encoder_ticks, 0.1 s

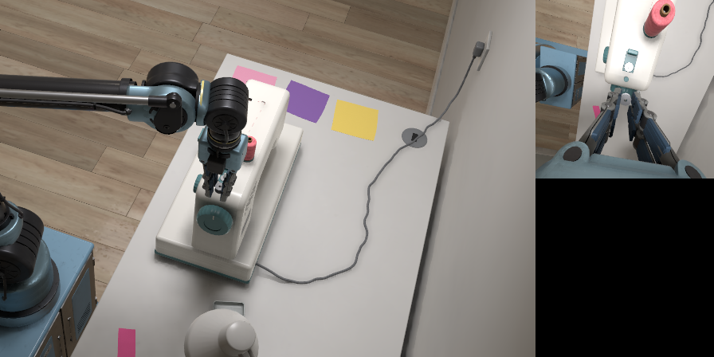R joints -15 -11 85 4 88 -75, 689 135 1089, 0 7 -100, 100 1 0, 19. Camera 917 -823 2343, -9 63 -77, 95 29 13
1873,1919,3011,2090,3050,1192,19

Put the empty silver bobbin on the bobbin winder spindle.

1817,1932,3010,2096,3045,1248,0
